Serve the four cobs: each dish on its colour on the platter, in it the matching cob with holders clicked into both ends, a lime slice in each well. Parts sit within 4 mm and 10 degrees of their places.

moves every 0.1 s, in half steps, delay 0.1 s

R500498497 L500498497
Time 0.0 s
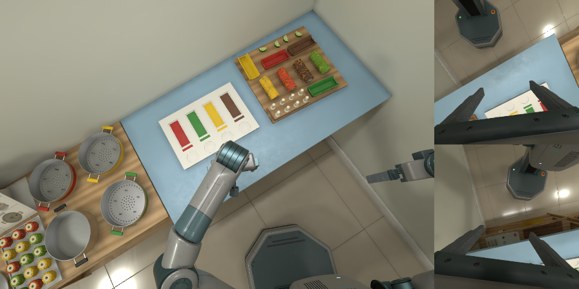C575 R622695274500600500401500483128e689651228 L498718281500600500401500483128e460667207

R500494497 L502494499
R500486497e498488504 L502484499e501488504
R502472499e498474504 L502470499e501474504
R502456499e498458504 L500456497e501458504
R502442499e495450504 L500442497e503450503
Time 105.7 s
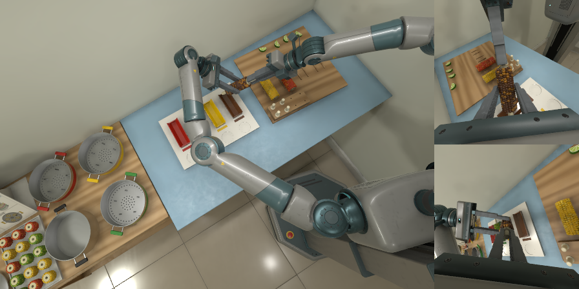C575 R516717375429570504570571496014e646647362 L505730375570572495494499400045e477700297

R513488497
R510490496
R509492498
R506494498
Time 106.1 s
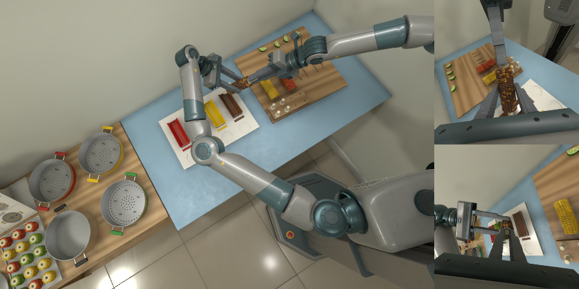C575 R517716375429570504570571496014e647645362 L506729375570571495493500400045e477700297

hold
hold
R506496498500500500516
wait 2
R503496497
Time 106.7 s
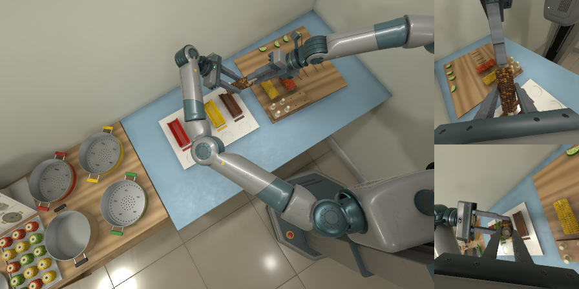C575 R518716375429571504570571496030e647645362 L506729375571571495493500400045e477700297

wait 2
R509492498
R521480497
R539462495
R559446494 L503496497
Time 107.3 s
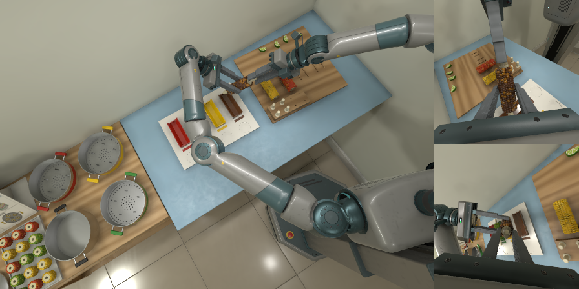C575 R518715374429571504570571496030e649644362 L506729375571571495493500400045e477700297

R568456493499500493500 L500500497504502505500
R567488495498500483500 L499506496511510512500
R563538493498500467500 L492520494520522523500
R563590490496500450500 L485532492532536533500
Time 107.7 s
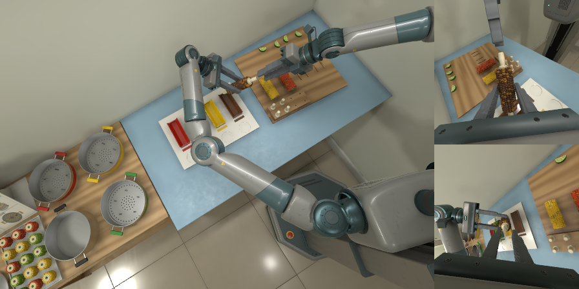C575 R528709374431573504573569496030e657638361 L506729375569572495491501400045e477700297

R572628488497500436500 L481544490538548544500
R584646487496500426500 L478546490539558551500
R594644486497500423500 L477548489536564553500
R600628487498500428500 L475546490532566555500e492488488
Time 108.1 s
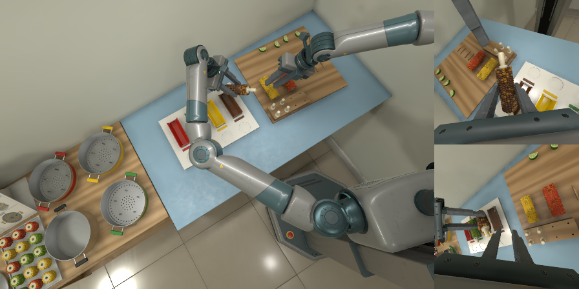C575 R539727372458591502591542495030e649641360 L503737374550587496466516407045e475699294

R590600488497500439500e423538482 L477544489526568554500e494492490
R573568489497500454500 L477542489521570554500
R549536492499500472500 L478536490514564549500
R527516495 L482528492509550540500
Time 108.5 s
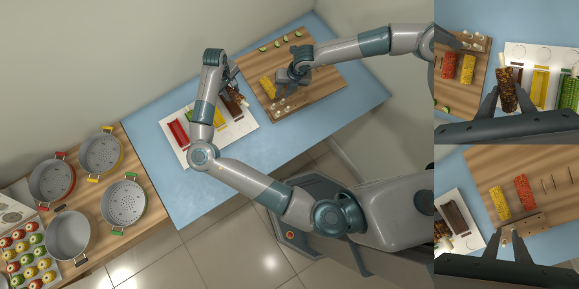C575 R554746371493600500600507494030e637646357 L498745372519598498429513431045e474698291

L490516495504532526500
L496506495
L500500497501506504500
hold
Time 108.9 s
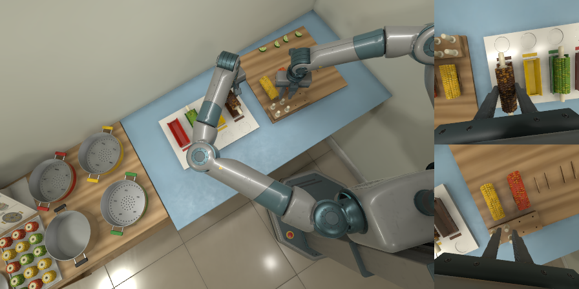C575 R557748370499600500600501495030e635647357 L496749371501600500413500450045e473698291

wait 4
L504496499
hold
hold
R503514497 L503510497
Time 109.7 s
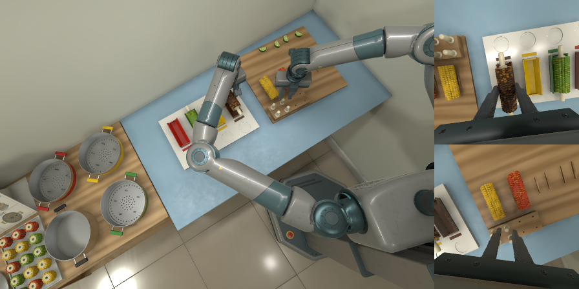C575 R557748370499600500600501495030e635647357 L496749371500600500413500450045e473698291

R505530496 L502526499
R505548496500500497500e488544516 L502552499
R503556497e490556522 L500566500
R502554499e493556522 L502562499500500503500
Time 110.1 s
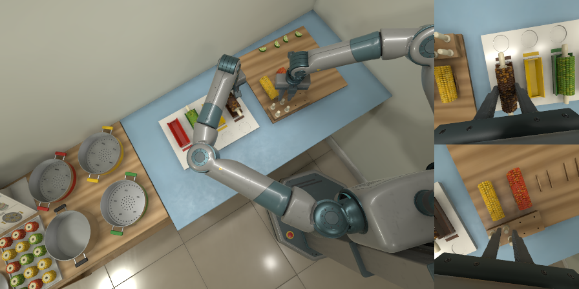C575 R557753370500600500600500495030e634649358 L496755371500600500413500450045e473700290

R502546499e492544515 L502546499
R503528497 L503524497501500502500
hold
hold
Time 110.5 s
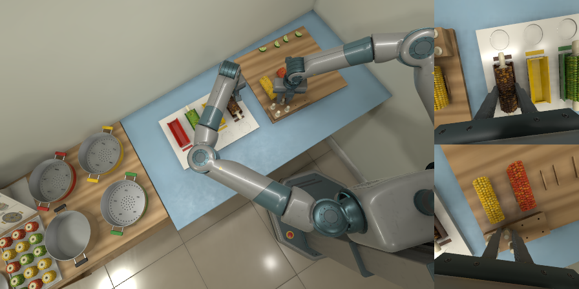C575 R557761370501600500600499495030e633656360 L496763372500600500413500450045e473704290

hold
hold
R502500499501500502470 L502498499500500500517
hold
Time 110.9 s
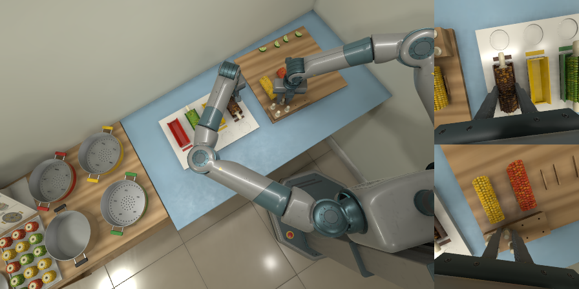C575 R557761370501600500600499495029e633656360 L496763371500600500413500450047e473704290

hold
hold
R503498500
hold
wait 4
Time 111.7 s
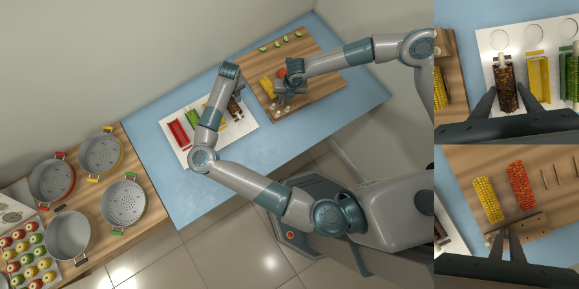C575 R557761370500600501600500495014e633656360 L496763371500600500413500450062e473704290

R502498499
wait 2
R502480499 L504480499
R503458497 L504460499
R505416493 L507426502500496500500
R508384479 L514404504500486500500
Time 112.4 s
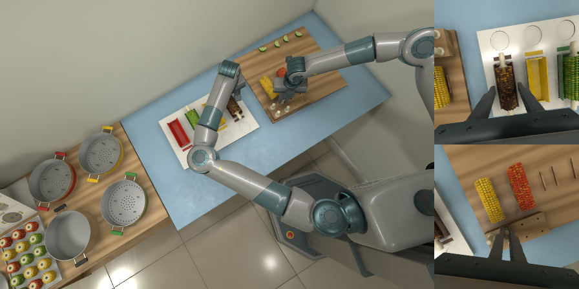C575 R557757370500600501600500495014e634655360 L496760371500600500413500450062e473703290

R516366449 L535402512500460500500
R525366417 L558420521500430500508e524458546
R533376392497500500500 L577446531498404501500e532466557
R536384381 L591462537498388501500e540474566
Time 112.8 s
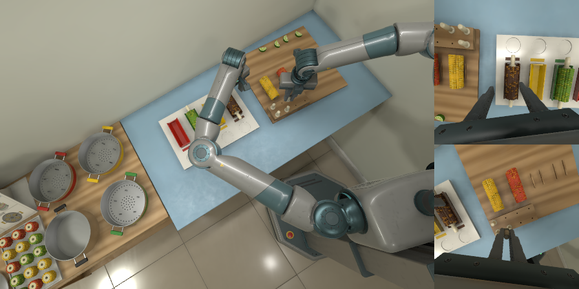C575 R559736361500600501600500495014e639642356 L501745374500600500429500430070e475697294

R536394381e520446469 L597474540500378500500e546482568
R535400385e528426447 L601480542500376500500e545460564
R529420406 L602486541500374500500e547446557
R523438429 L602486541500374500500e551450559
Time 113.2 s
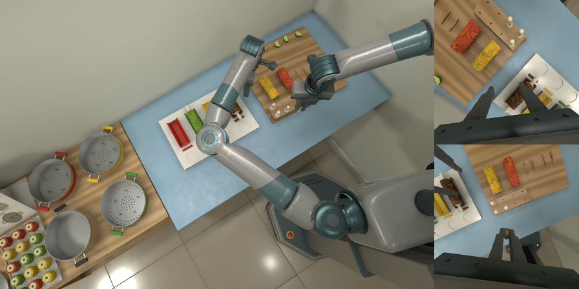C575 R564719342500600501600500495014e645627348 L517742381500600499489499401070e482692304

R517462456 L602490541502372499500
R508480479 L603496545502370499500
L603506545500368500500
L605512544500368500500
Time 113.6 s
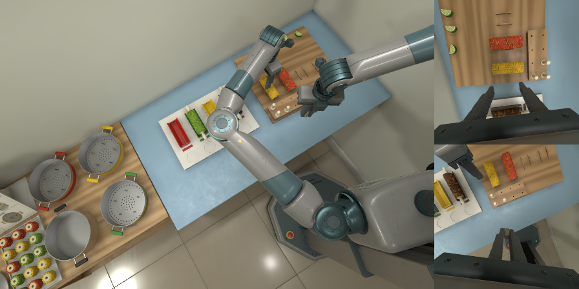C575 R566713335500600500600500494014e648620342 L534740388500600499559499419070e491685314

L605518541501368502500
L605524541501368502500
L602528541503370500500
L597530540503374500500
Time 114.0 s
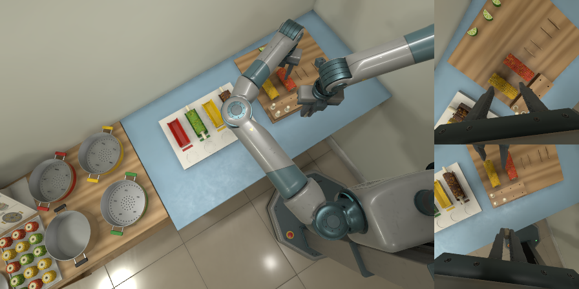C575 R566713335500600500600500494014e648620342 L551744395500600499598500483070e502686325

L580526534503394500500
L561520524500422500500
L537512512500452500500
hold
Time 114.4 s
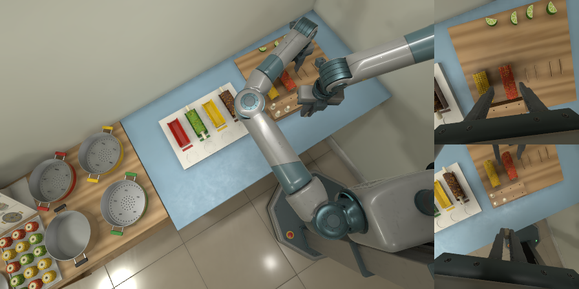C575 R566713335500600500600500494014e647620342 L563748401500600499592500539070e513688332

hold
hold
hold
L500514497
L499534498501498502500
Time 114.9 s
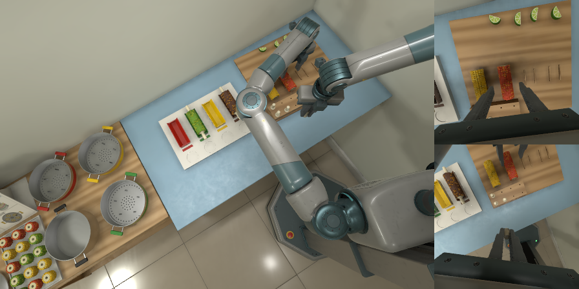C575 R566713335500600500600500494014e648620342 L565749401500600500589500545070e514688333

L497556497
L499568498
L500566497
L503556497502500499500
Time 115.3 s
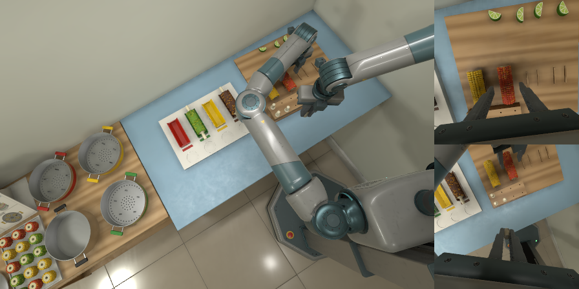C575 R566713335500600500600500494014e648620342 L564757401500600500589500546070e514692333

R503498497 L503534497
L502516499
hold
hold
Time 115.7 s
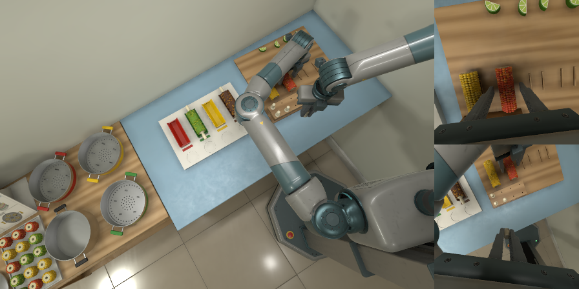C575 R566713335500600500600500494014e648620342 L564764401500600500589499546070e513696333

hold
L503498497500500500463
hold
hold
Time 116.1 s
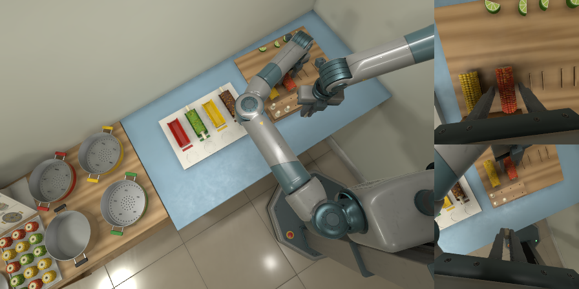C575 R566713335500600500600500494014e648620342 L564764401500600500589499546050e513697333

hold
L502498499
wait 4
L500498497
hold
hold
hold
L502482499
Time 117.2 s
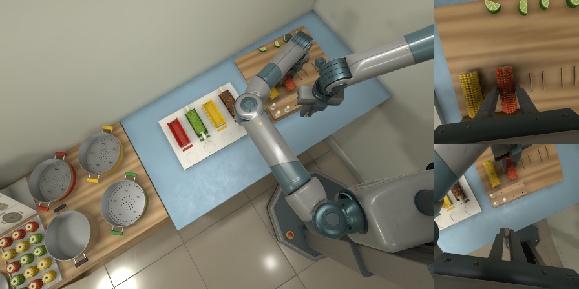C575 R566713335500600500600500494014e648620342 L564764401501600501589499546045e513697332

L502462499
Re500504506 L497426497502496499500e499456498
L488400489502490496500
L465392472502476487500
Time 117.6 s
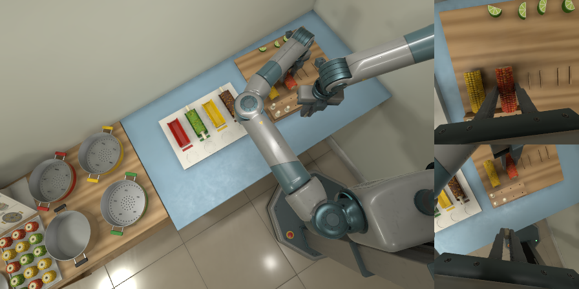C575 R566713335500600500600500494014e648620342 L564758401501600501588499547045e513694332

R500498500 L439404455503458476500
R489494509498500507500 L411420437501442465500
R474486522496500517500 L393432426500430457500
R450474549492500533500 L382444417496424453500
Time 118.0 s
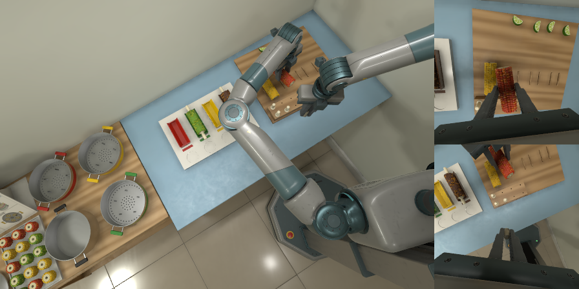C575 R565712336498600499600502495014e648620343 L553742394514599504573487567045e500687323

R427460575487500549500 L380452414491422450500
R407448597482500564500 L378460413485424449500
R395442611478500572500 L375466412481426448500
R385444614479500577500 L373470412477430446500
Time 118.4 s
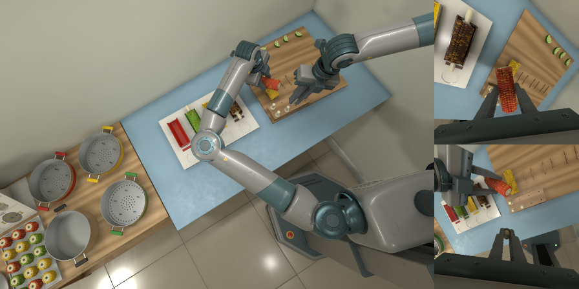C575 R553706348471595491596528494014e655627352 L533735380538592511532475591045e478691299

R378454607480502574500 L373472412473432444500
R377488578485502559500 L379472417472438447500
R385520548490502543500 L392474425472446453500
R408538517494502527500 L416480441476460463500
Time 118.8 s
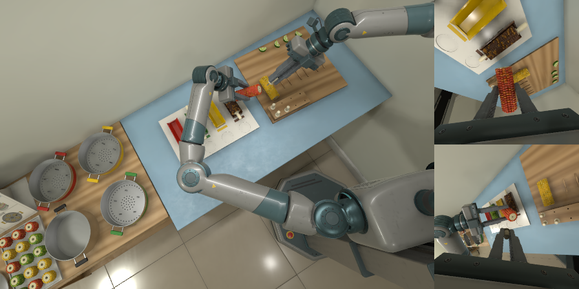C575 R533701364439577481579560488014e660645366 L512731366559579517489487598045e466696274

R435538499 L445486458482474473500
R468526494 L472490477490486485500
hold
R499502496501500502500
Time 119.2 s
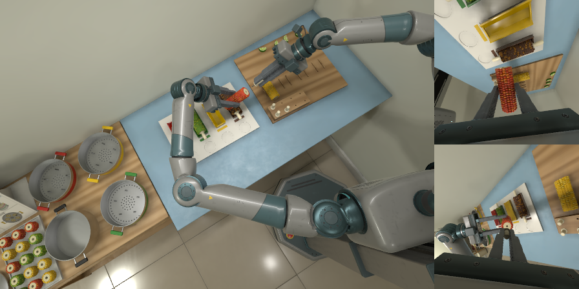C575 R522707366432571481574566487014e653655369 L502729360568571520473500596045e463697263

hold
hold
hold
hold
